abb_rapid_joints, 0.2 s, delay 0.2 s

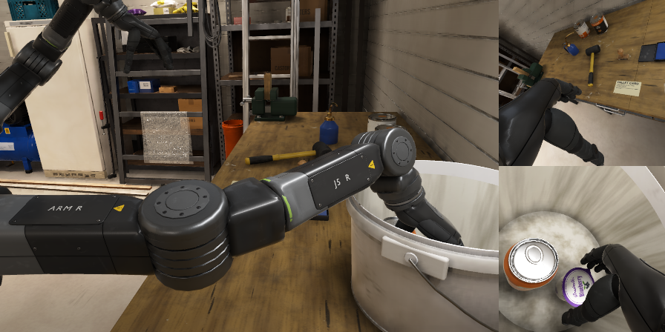R joints 96 45 -80 43 63 -75 42, 655 -513 84, -10 9 -99, 72 -68 -14, 86, tips 15 -4 125, 21 97 126, 4 97 125, -13 98 122, -28 98 106. L joints 129 40 -75 89 86 -103 48, 496 194 383, 0 0 -100, -100 0 0, 96, tips 15 12 123, 21 -106 124, 4 -106 125, -13 -107 122, -28 -104 102. Torso joints 228. Camera 150 -770 469, 53 77 -36, 82 -58 -4
T_ROB_R: MoveAbsJ [96.1,44.6,-79.9,43.0,63.2,-75.0,42.4], vmax, fine, tool0;
T_ROB_R: g_MoveTo 85.8;
T_ROB_R: Set_thumb [15.0,-3.9,124.5];
T_ROB_R: Set_index [20.8,97.2,125.8];
T_ROB_R: Set_middle [4.2,96.7,125.0];
T_ROB_R: Set_ring [-12.9,97.6,121.9];
T_ROB_R: Set_little [-27.9,97.9,105.7];
T_ROB_L: MoveAbsJ [128.5,39.8,-74.7,88.9,86.4,-102.5,48.3], vmax, fine, tool0;
T_ROB_L: g_MoveTo 96.0;
T_ROB_L: Set_thumb [15.1,12.0,123.1];
T_ROB_L: Set_index [21.1,-105.7,124.2];
T_ROB_L: Set_middle [4.0,-106.2,125.3];
T_ROB_L: Set_ring [-12.5,-106.9,121.6];
T_ROB_L: Set_little [-28.1,-104.4,102.2];
Set_torso [228.3];

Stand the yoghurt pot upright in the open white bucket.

T_ROB_R: MoveAbsJ [105.3,41.4,-78.4,37.4,62.2,-83.1,36.9], vmax, fine, tool0;
T_ROB_R: g_MoveTo 85.7;
T_ROB_R: Set_thumb [15.1,-4.4,124.3];
T_ROB_R: Set_index [20.7,97.1,125.8];
T_ROB_R: Set_middle [4.2,96.7,125.4];
T_ROB_R: Set_ring [-12.9,97.1,121.7];
T_ROB_R: Set_little [-27.9,98.1,105.8];
T_ROB_L: MoveAbsJ [128.4,39.9,-74.7,89.0,86.4,-102.4,48.4], vmax, fine, tool0;
Set_torso [229.2];
